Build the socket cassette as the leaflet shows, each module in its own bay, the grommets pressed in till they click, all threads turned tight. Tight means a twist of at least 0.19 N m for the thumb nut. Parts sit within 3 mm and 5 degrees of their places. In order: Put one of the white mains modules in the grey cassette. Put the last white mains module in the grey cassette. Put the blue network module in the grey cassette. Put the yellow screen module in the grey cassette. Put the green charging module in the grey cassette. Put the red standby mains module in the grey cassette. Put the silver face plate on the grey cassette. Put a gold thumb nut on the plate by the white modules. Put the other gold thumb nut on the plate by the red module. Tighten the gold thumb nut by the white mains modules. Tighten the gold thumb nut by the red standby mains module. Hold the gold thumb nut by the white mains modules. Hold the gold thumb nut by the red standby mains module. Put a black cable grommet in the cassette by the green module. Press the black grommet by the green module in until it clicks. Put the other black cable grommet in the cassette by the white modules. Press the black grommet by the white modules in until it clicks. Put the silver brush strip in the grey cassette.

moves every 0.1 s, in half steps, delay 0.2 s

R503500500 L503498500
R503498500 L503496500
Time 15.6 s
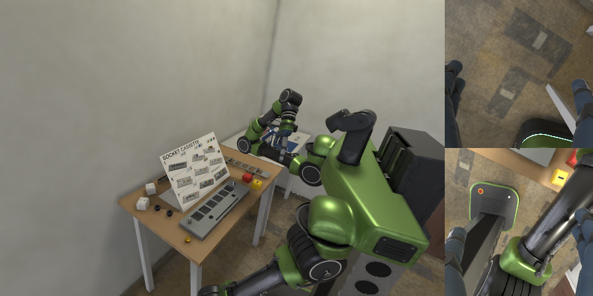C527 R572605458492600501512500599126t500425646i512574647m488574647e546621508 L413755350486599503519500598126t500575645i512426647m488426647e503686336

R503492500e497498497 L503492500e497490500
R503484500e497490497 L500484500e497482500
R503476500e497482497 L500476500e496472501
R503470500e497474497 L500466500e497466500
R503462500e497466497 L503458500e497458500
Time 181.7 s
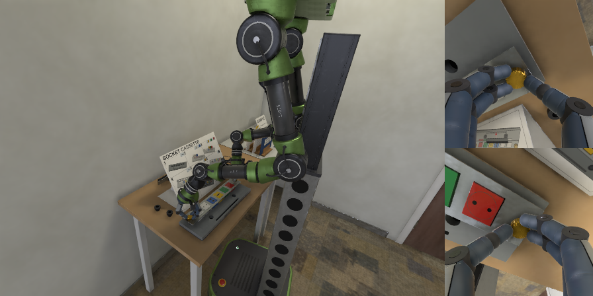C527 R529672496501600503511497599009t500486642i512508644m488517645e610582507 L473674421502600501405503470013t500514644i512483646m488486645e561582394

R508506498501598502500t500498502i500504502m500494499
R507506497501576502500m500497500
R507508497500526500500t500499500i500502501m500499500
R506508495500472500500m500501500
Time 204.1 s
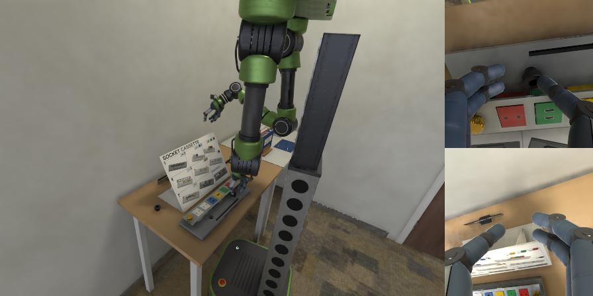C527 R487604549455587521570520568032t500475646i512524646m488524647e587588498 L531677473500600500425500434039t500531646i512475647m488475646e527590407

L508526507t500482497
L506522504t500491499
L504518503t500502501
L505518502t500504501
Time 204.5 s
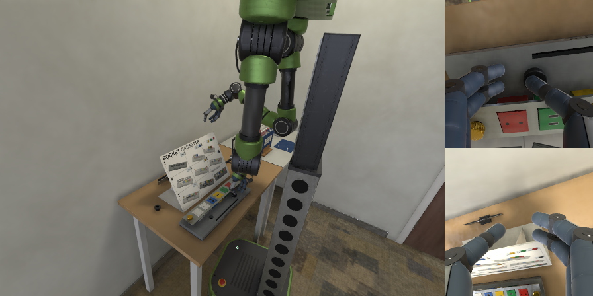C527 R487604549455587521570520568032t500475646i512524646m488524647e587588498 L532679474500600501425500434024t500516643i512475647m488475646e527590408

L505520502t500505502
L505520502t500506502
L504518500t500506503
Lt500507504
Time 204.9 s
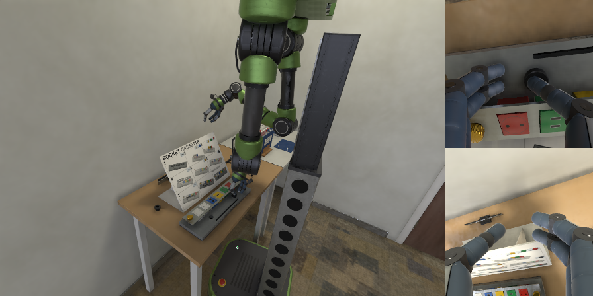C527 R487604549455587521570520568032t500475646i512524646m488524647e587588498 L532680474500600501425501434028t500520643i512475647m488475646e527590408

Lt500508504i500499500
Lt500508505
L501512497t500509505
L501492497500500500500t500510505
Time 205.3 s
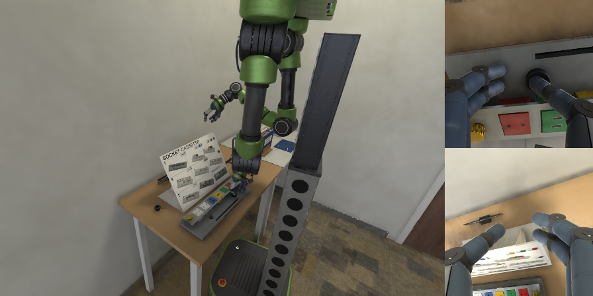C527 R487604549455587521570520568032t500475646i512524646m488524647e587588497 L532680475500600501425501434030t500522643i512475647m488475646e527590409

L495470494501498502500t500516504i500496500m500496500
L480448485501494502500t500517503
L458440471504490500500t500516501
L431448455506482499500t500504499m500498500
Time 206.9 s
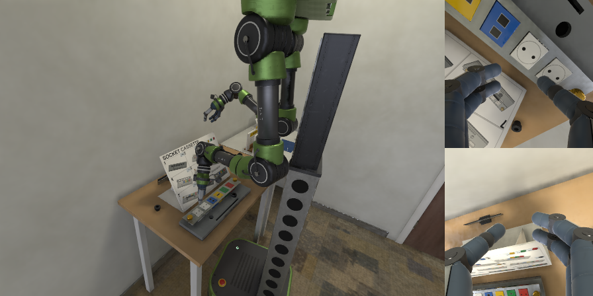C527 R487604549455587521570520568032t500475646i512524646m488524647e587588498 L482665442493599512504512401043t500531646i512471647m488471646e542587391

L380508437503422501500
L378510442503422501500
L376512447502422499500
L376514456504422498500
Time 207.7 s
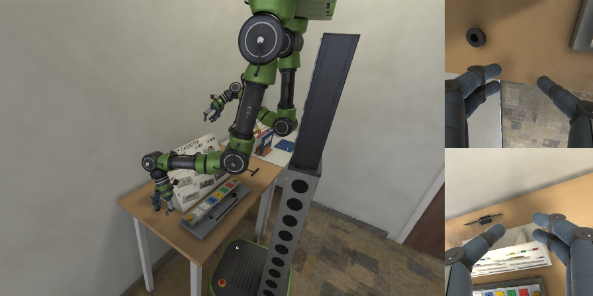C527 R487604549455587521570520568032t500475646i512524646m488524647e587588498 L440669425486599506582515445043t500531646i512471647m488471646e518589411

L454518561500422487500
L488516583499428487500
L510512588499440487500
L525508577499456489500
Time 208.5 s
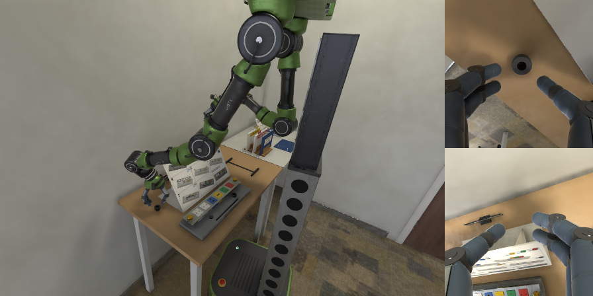C527 R487604549455587521570520568032t500475646i512524646m488524647e587588497 L431675443498600499599503513043t500531646i512471647m488471646e490581419

L502500499
hold
L502502499
L502508499
L502518499
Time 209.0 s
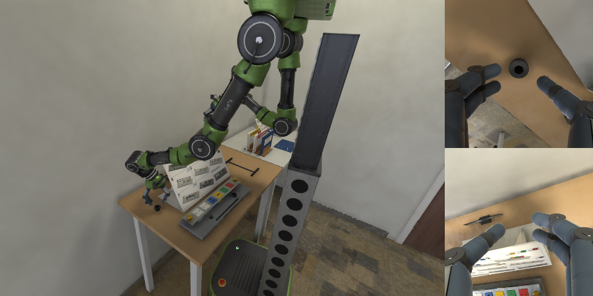C527 R487604549455587521570520568032t500475646i512524646m488524647e587588497 L431675444498600499599502515043t500531646i512471647m488471646e490581420

L503532501
L503540501501500502500
L504538500
L504526500t500494500i500506500m500505500
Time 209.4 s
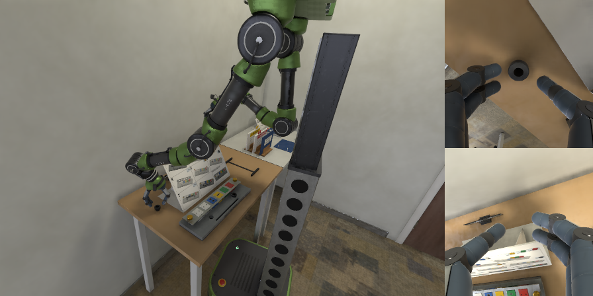C527 R487604549455587521570520568032t500475646i512524646m488524647e587588497 L431678444498600499599502515043t500531646i512471647m488471646e488580420

L502514499t500488500i500513500m500512500
Lt500488500
Lt500498500i500502500m500501500
L502498499t500493498i500506498m500505499
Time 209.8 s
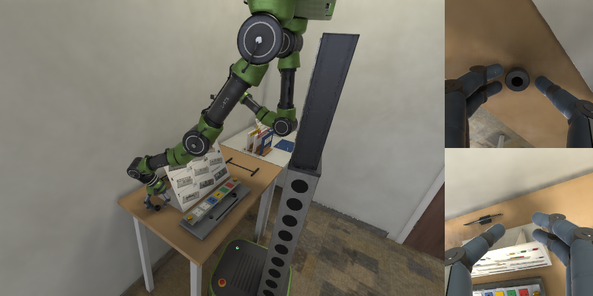C527 R487604549455587521570520568032t500475646i512524646m488524647e587588497 L432683444497600500599503515034t500526646i512475647m488474646e484579421

Lt500487495i500510496m500509497
Lt500480492i500516494m500515495
hold
L502494499i500516494m500514495
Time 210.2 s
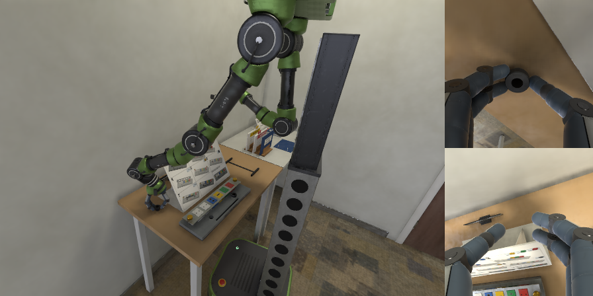C527 R487604549455587521570520568032t500475646i512524646m488524647e587588497 L431684444497600500599503515022t500519645i512481647m488480646e484578422

L502480499
L500468491500506500500t500488496i500513496m500511497
L499458474502520499500
L499460450505538497500
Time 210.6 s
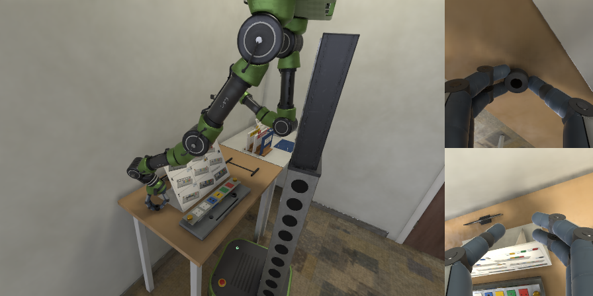C527 R487604549455587521570520568032t500475646i512524646m488524647e587588497 L431682444497600500599503515020t500518644i512481646m488481646e486580421

L498474430508556498500t500487495m500511496
L504492419511572499500t500484494i500514495m500513495
L514502421512582501500t500482492i500516494m500514494
L528504432510586502500t500481492i500517494m500515494
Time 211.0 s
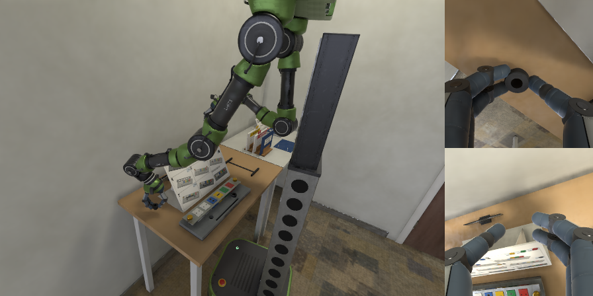C527 R487604549455587521570520568032t500475646i512524646m488524647e587588497 L431677438498600503600502496020t500519645i512481646m488481646e489581418

L543498451508586507500
L558492469507586510500
L576482489505586511500
L589472502503588512500
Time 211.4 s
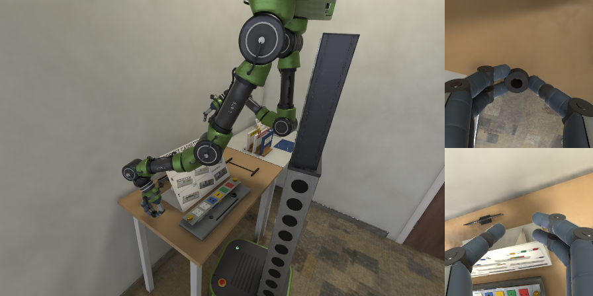C527 R487604549455587521570520568032t500475646i512524646m488524647e587588497 L434677426500599511586505450020t500518644i512482646m488481646e496584414

L604462515501588511500
L612456523499586512500
L618452527498586510500
L619454524496586506500
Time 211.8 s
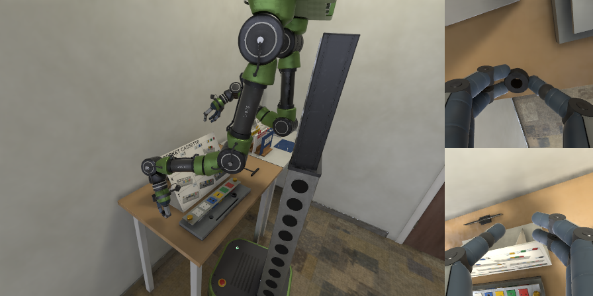C527 R487604549455587521570520568032t500475646i512524646m488524647e587588497 L448673425500599514550512414020t500518644i512482646m488481646e519589411

L617464518495588504500
L614476513495588503500
L609492507495588504500
L607506503497586504500
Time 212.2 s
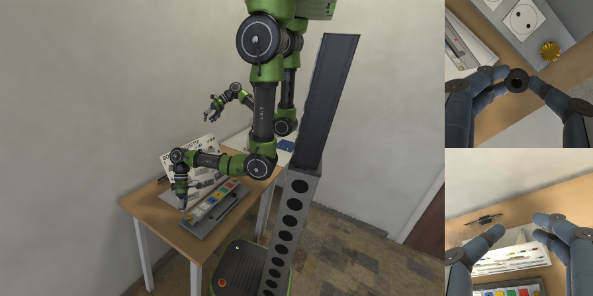C527 R487604549455587521570520568032t500475646i512524646m488524647e587588498 L468665429502599511501511401020t500518644i512482646m488481646e541588401

L602522501497586504500
L595534500497580504500
L577540499497568504500
L557544500499550503500
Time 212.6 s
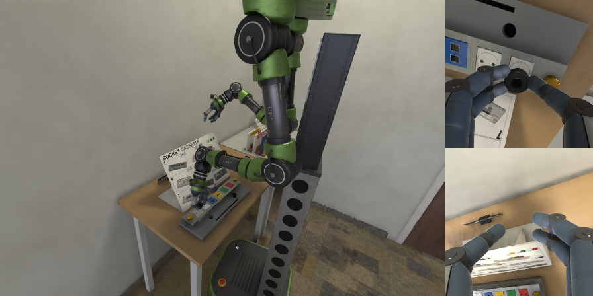C527 R487604549455587521570520568032t500475646i512524646m488524647e587588498 L488666430504600505446507416020t500518644i512482646m488481646e552582380

L533542500500528500500
L518538500t500486495i500514495m500513496
L506528499502504499500t500488496i500513496m500511497
L503518501
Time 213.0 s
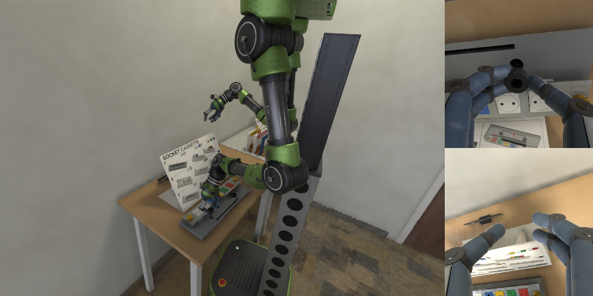C527 R487604549455587521570520568032t500475646i512524646m488524647e587588498 L497673430504600503425505434020t500518644i512482646m488481646e549580373

L502510499
hold
hold
hold
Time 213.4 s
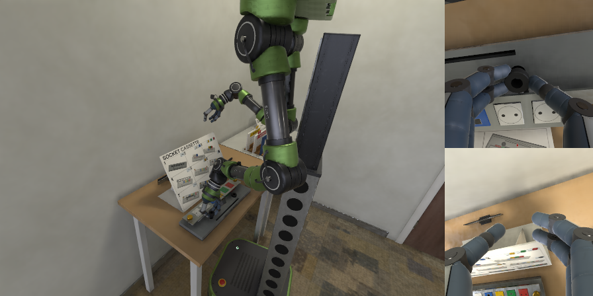C527 R487604549455587521570520568032t500475646i512524646m488524647e587588498 L498677430504600503424505435020t500519645i512482647m488481646e548580373

L500500500
L501502502
L499506503498500501500
L501510502
L500512500
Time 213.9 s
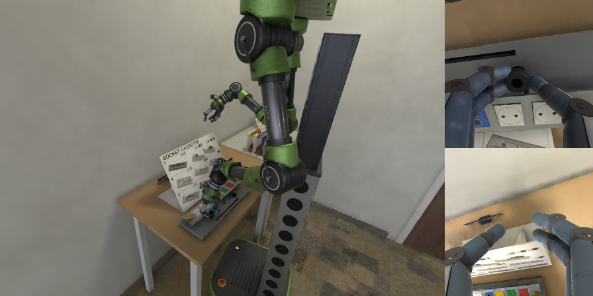C527 R487604549455587521570520568032t500475646i512524646m488524647e587588498 L498677430504600504424505435020t500519645i512482647m488481646e548580373

L500512500
L500512500
L502512499
L502510499
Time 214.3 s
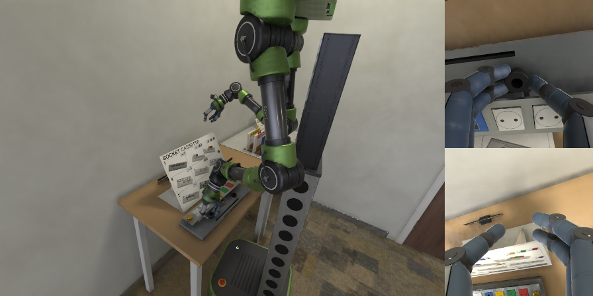C527 R487604549455587521570520568032t500475646i512524646m488524647e587588498 L498679430504600503424505435020t500519645i512482647m488481646e547581374

hold
Lt500486495i500514495m500512495
L500500500t500484494i500516494m500514495
Lt500483493m500515494
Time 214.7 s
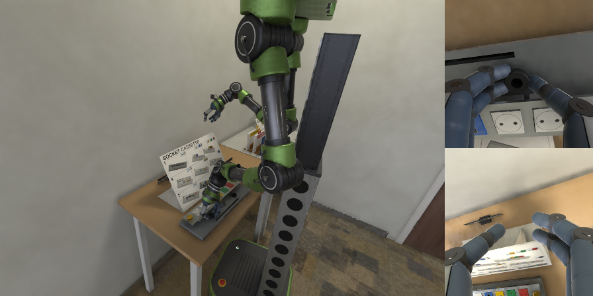C527 R487604549455587521570520568032t500475646i512524646m488524647e587588498 L498680430503600503424504435020t500519645i512482647m488481646e547581375

hold
hold
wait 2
L502500499t500488496i500512496m500511496
Lt500496499i500504499m500503499
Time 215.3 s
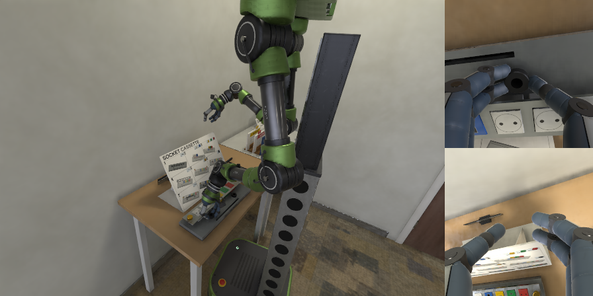C527 R487604549455587521570520568032t500475646i512524646m488524647e587588498 L498680430504600503424505435020t500518644i512482647m488482646e547581375

Lt500501500i500499500m500499500
Lt500502500i500498500m500498500
Lt500503500i500497500m500497500
Lt500504500i500496500m500496500
Lt500504500
Lt500504500m500498500
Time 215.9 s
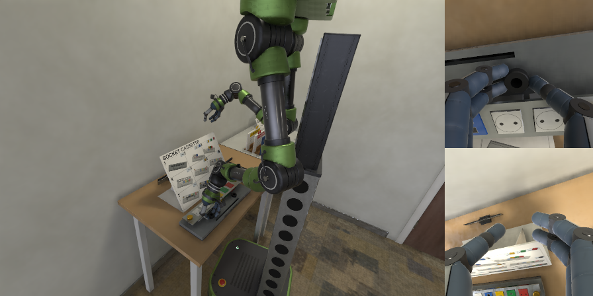C527 R487604549455587521570520568032t500475646i512524646m488524647e587588498 L498680430504600503424505435024t500520645i512479647m488479646e547581375

Lt500504500
hold
L500498500
L500490500
L503480501t500500501
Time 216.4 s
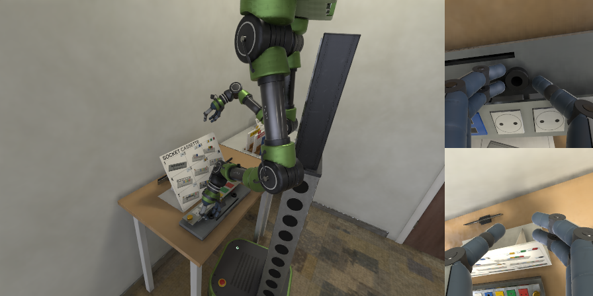C527 R487604549455587521570520568032t500475646i512524646m488524647e587588498 L498680430504600503424505435032t500525644i512476647m488476646e547581375

L510476507i500499500
L517478512
L525486521499500503500m500499500
L529496524
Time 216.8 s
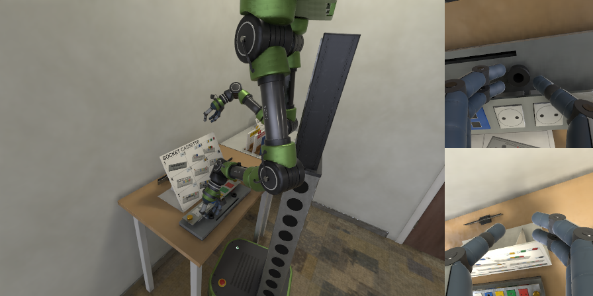C527 R487604549455587521570520568032t500475646i512524646m488524647e587588498 L498677430504600503424505435033t500526645i512475647m488476646e547581374

L523504520t500501500
L514508511
L506508504
hold
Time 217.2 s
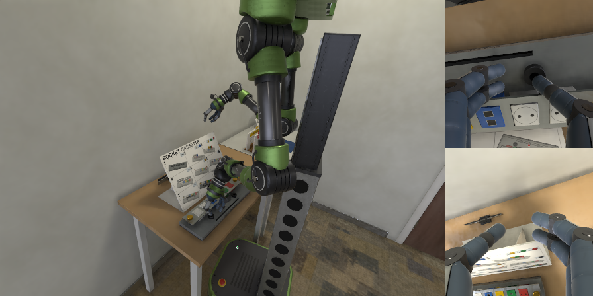C527 R487604549455587521570520568032t500475646i512524646m488524647e587588498 L502676434502600502424503435034t500526645i512475647m488475646e541581371

hold
hold
L502502499
L502506499498500501500
L502510499t500499500
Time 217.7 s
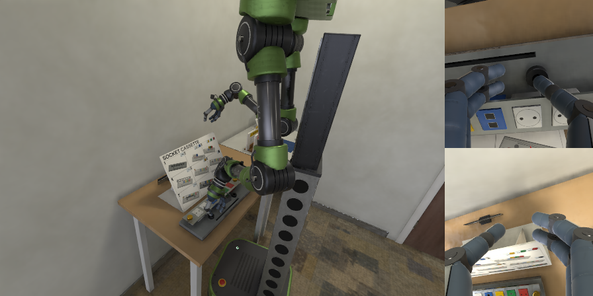C527 R487604549455587521570520568032t500475646i512524646m488524647e587588498 L503677434502600502424503435035t500527645i512475647m488475646e540581372

L502514499
L502518499t500500501
L503520501
L502518499
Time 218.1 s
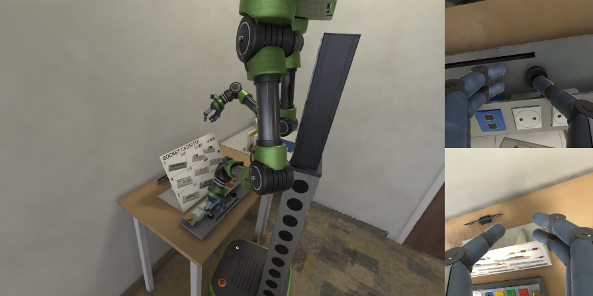C527 R487604549455587521570520568032t500475646i512524646m488524647e587588498 L503678434501600501424502435034t500526645i512475647m488475646e539582372

L502518499
L502522499t500504502
L502524499t500505502
L501524497t500506503
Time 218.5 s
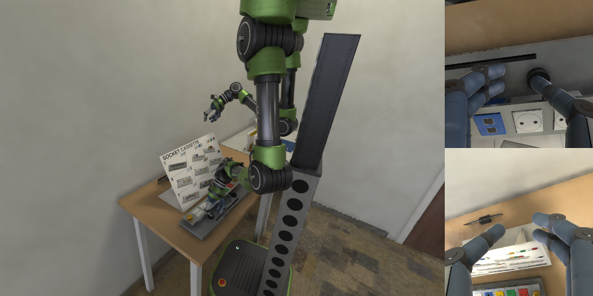C527 R487604549455587521570520568032t500475646i512524646m488524647e587588498 L503679434501600501424501435031t500523644i512475647m488475646e538582373

Lt500507503
Lt500508503
Lt500509504
Lt500510504
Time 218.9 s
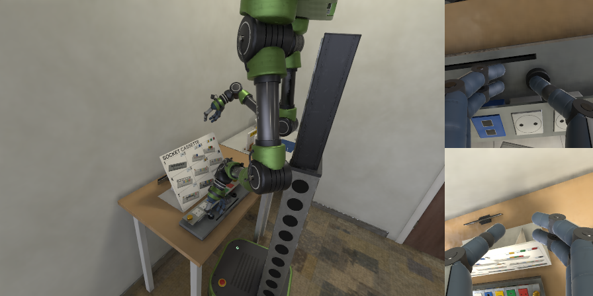C527 R487604549455587521570520568032t500475646i512524646m488524647e587588497 L503680434500600500424500435030t500522644i512475647m488475646e538582374

Rt500502500m500499500 Lt500511504
R493504499504494498500t500502499 L502504499503500496500t500512504
R484510499508486498500t500510497i500493499m500492498 L501482497500500500500t500513505
R468522497517470494500t500503500i500497501m500497500 L489456494501496502500t500513504
R453536498524454491500t500508498i500495499m500494498 L470434488502490504500t500513503
R437548498531440486500t500516494i500488496m500487496 L442430481507480506500t500508501
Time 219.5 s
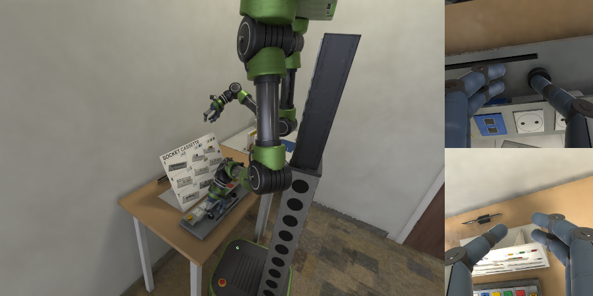C527 R486605549454586521567517572023t500480644i512521646m488520646e587588498 L503678434500600500424500435033t500525646i512475647m488475646e538582373

R428554498536432483500t500498501i500500501m500501501 L417438473510472507500t500496498
R426556497537426480500i500502501 L396448467513464509500t500492497
R428558496537424480500i500506502 L384456464514460511500
R431558494536424483500 L378460460515458513500t500496499
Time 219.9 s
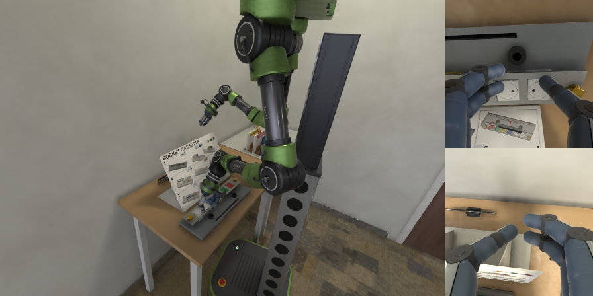C527 R475613548454586522539497592010t500487643i512515645m488514645e578590506 L493667431498600504432502426040t500532647i512475647m488475646e547580373

R437558492537424485500 L375462459515458513500t500498500
R444556489536424488500m500501500 L374462457513458514500
R451554485537422489500 L375460459513458514500
R458550482536422492500 L375460459513458514500
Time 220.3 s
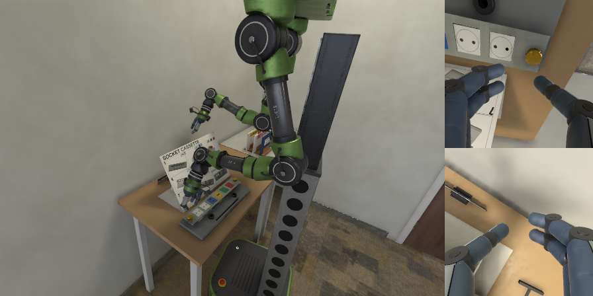C527 R462624548453586520488471595023t500479646i512520646m488520647e561589515 L469660424488599513455506411035t500527646i512475647m488475646e557583392

R466546478537422494500 L378460460511458515500
R470542479536422497500 L378460460509458515500
R474538477536422497500 L378460462508460516500
R476532478534420497500 L378460462507460519500
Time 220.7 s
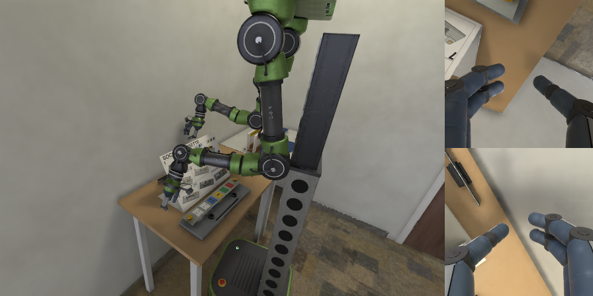C527 R455632545449584516451456575023t500479646i512520646m488520647e555588517 L450654418479596516474510404034t500526646i512475647m488475646e550587401

R478524477531420496500 L378462462507458519500
R479516479529418495500 L378462462507458519500
R480508481526418494500 L378460462506458517500
R483504482522416496500 L383460462506460517500
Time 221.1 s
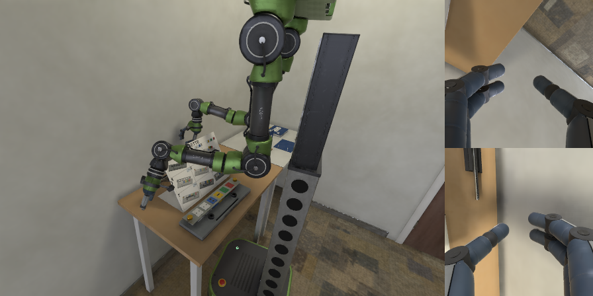C527 R451637541445583507424446535023t500479646i512520646m488520647e551587516 L428647412465593514497513401034t500526646i512475647m488475646e536589407

R485500483520416495500 L386462465506462517500
R489498481518416496500 L405468471505466515500
R489496481515416495500 L430476477503474512500
R491498480515416495500 L458484486503484505500
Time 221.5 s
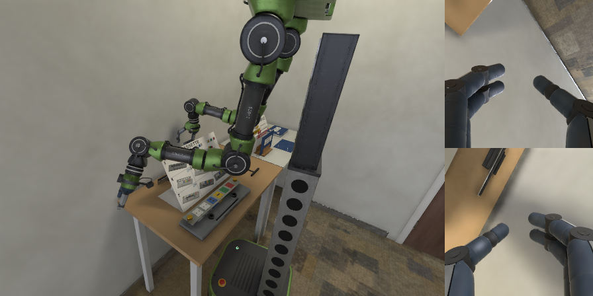C527 R447639537448585489417447481023t500479646i512520646m488520647e545585517 L405640405453588507521519404034t500526646i512475647m488475646e514589410

R492502482515416495500 L481490493
R493506481517416494500
R494512478517416494500
R496518478518416496500
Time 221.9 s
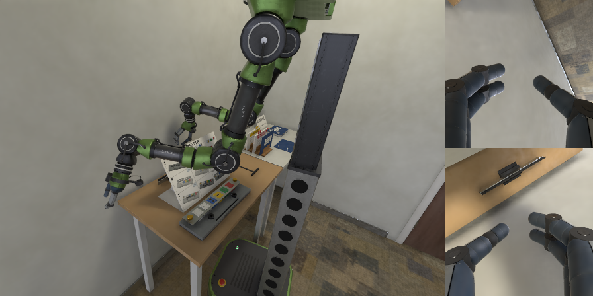C527 R445639534458588475433452444023t500479646i512520646m488520647e542584517 L400638403451587504527520406034t500526646i512475647m488475646e509588410

R496524478519416498500
R497530475520414500500
R497532475520416500500
R499538474521416501500
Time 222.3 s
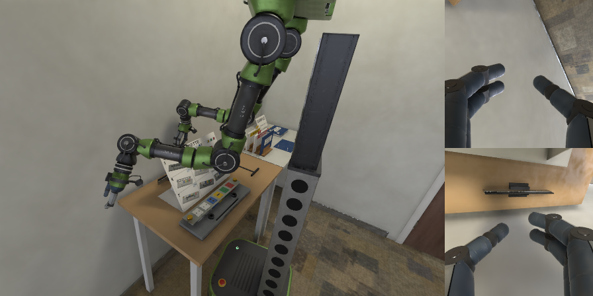C527 R445643529478592468474463411023t500479646i512520646m488520647e538583516 L400638403450587504527520406034t500526646i512475647m488475646e509588410

R499540474520416504500
R499544474520416506500
R497546475521416508500
R494548478520418506500
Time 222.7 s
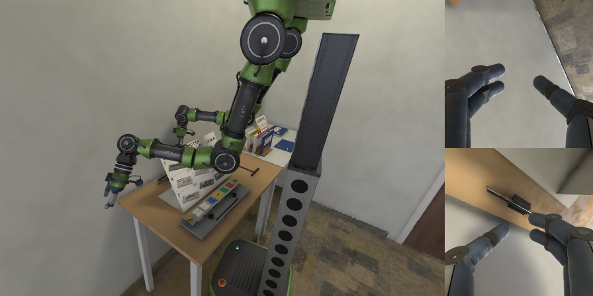C527 R444649525491595471515472405023t500479646i512520646m488520647e537583514 L400638403451587504527520406034t500526646i512475647m488475646e509588410

R490548483518418505500
R483550488516422501500
R481550493513432500500
R483552497509450500500
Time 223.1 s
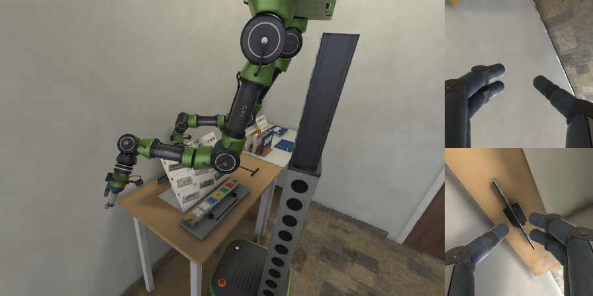C527 R443657522501598480560483422023t500479646i512520646m488520647e538583512 L400638403450587504527520406034t500526646i512475647m488475646e509588410

R489554501504468500500
R493548503
R497538504
R499522503
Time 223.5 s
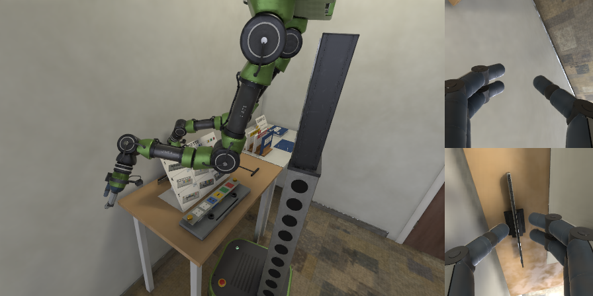C527 R440667522507599486580486441023t500479646i512520646m488520647e532580512 L400638403451587504527520406034t500526646i512475647m488475646e509588410

hold
R503502501
hold
hold
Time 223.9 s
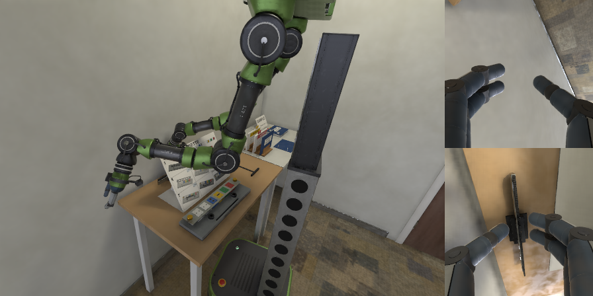C527 R439671522507599486580486442023t500479646i512520646m488520647e529579513 L400638403450587504527520406034t500526646i512475647m488475646e509588410

hold
hold
hold
L503496501
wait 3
R504508500502498499500
R505520502504498498500
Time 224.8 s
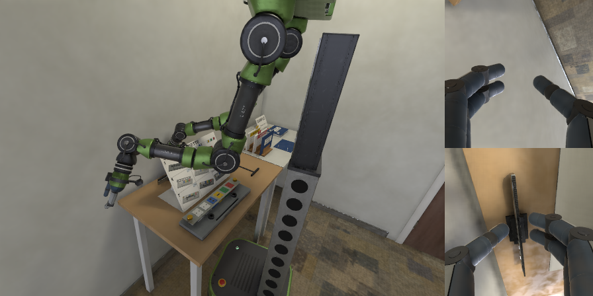C527 R439671522507599486580486442023t500479646i512520646m488520647e529579513 L400638403450587504527520406034t500526646i512475647m488475646e509588410

R505536502504498498500
R504546500504498498500
R504544500
R504534500
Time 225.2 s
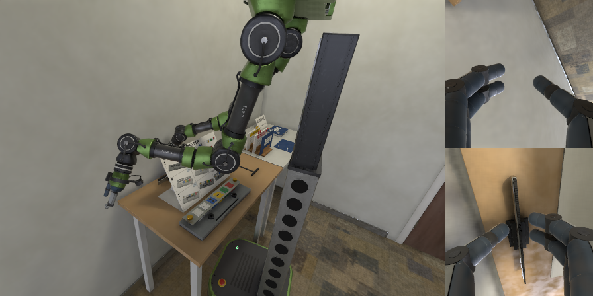C527 R440675522508599488581487443023t500479646i512520646m488520647e527577513 L400638403450587504527520406034t500526646i512475647m488475646e509588410

hold
R504506500
hold
Rt500504500i500496500m500495500
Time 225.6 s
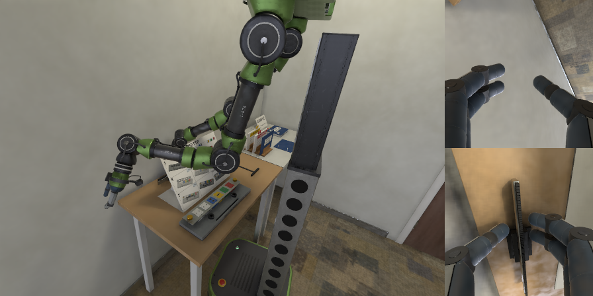C527 R440681522509599489581486443023t500479646i512520646m488520647e520573513 L400638403451587504527520406034t500526646i512475647m488475646e509588410

R503498501t500505500m500494500
Rt500505500i500496500
Rt500505500i500496500m500494500
Rt500505500i500496500m500494500
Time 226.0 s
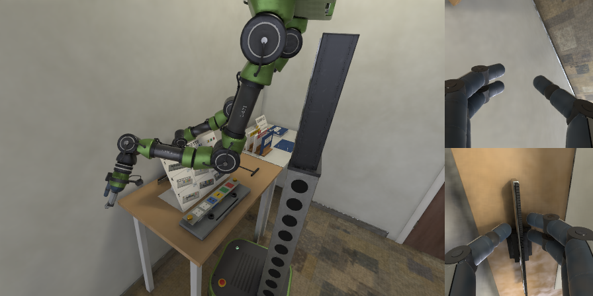C527 R440681522508599489581487443016t500483646i512517646m488516647e520573513 L400638403450587504527520406034t500526646i512475647m488475646e509588410

Rt500505500i500496500m500494500
Rt500505500i500495500m500494499
Rt500505500i500495500m500494499
Rt500500499i500495500m500499499
